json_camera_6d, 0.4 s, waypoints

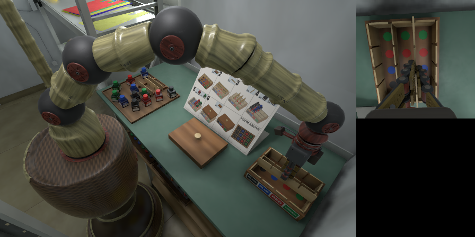R 382 200 655, 5 73 68, -76 47 -44, 2. Base. Camera 715, -2 -70 -72
{"arm": {"position": [0.382, 0.200, 0.655], "rotation": [0.642, 0.494, -0.586, -0.765, 0.467, -0.444], "gripper": 0.002}, "base": [0.000, 0.000, 0.000]}

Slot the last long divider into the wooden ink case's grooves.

{"arm": {"position": [0.382, 0.210, 0.667], "rotation": [0.644, 0.520, -0.562, -0.764, 0.469, -0.443], "gripper": 0.000}, "base": [0.000, 0.000, 0.000]}
